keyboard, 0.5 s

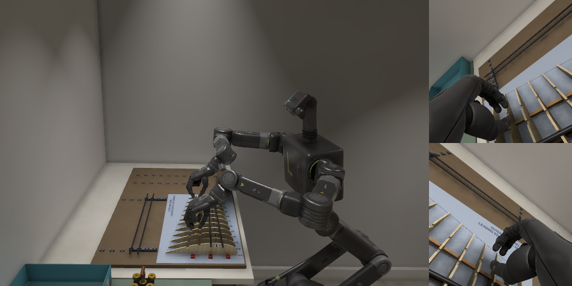R -53 727 1514, -10 99 -3, -99 -10 -3, 14, tips 15 32 124, 24 61 125, 7 61 125, -10 40 65, -22 40 58. L -42 718 1238, -10 99 -4, 99 10 4, 14, tips 15 -32 125, 24 -61 126, 6 -61 126, -10 -40 64, -21 -39 57. Base. Camera 820, 1 31 95, 100 -4 0

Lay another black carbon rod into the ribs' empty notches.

R> a126 f9 s25 i1 j5 L> a127 f15 s6 i1 j4 ring 0 0 1 little 0 0 1
